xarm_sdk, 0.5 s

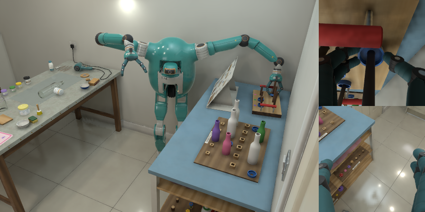R 532 -201 348, 72 27 -65, 35 -94 0, 126, tips 0 -75 146, 12 74 147, -12 74 147. L 182 781 57, 35 -7 -93, 20 98 0, 36, tips 0 26 145, 12 -27 147, -12 -26 147. Base. Camera 2071 136 1037, -85 -10 -51, -11 99 -1
right.set_servo_cartesian([532.5, -200.7, 348.4, 179.8, -49.8, 20.8])
right.set_gripper_position(850)
right.move_thumb(0.0, -75.0, 145.6)
right.move_index(11.5, 73.7, 146.7)
right.move_middle(-11.5, 73.7, 146.7)
left.set_servo_cartesian([182.4, 781.0, 56.6, 180.0, 21.2, 168.5])
left.set_gripper_position(241)
left.move_thumb(0.0, 26.4, 145.3)
left.move_index(11.5, -26.5, 146.7)
left.move_middle(-11.5, -26.5, 146.7)
base.move(0.0, 0.0, 0.0)

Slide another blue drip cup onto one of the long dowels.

right.set_servo_cartesian([532.2, -200.6, 348.4, 179.7, -49.8, 20.9])
right.move_thumb(0.0, -74.9, 145.6)
right.move_index(11.5, 73.6, 146.8)
right.move_middle(-11.5, 73.6, 146.8)
left.set_servo_cartesian([181.2, 781.2, 56.6, 180.0, 21.1, 168.5])
left.set_gripper_position(276)
left.move_thumb(0.0, 29.7, 145.3)
left.move_index(11.5, -29.8, 146.8)
left.move_middle(-11.5, -29.8, 146.8)
base.move(0.2, -0.1, 0.0)
